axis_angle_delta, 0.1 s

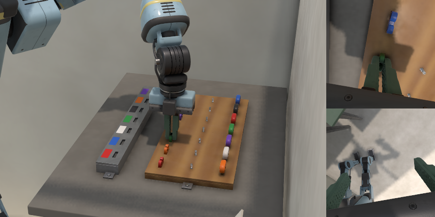R 331 -320 332, 0 0 -100, 0 -100 0, 110. L 451 432 34, 0 0 -100, 83 55 0, 7. Base. Camera 1327 -462 720, -64 63 -44, 70 72 1

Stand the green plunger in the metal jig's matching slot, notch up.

left position: 0.0 0.0 0.6; gripper: 0.0
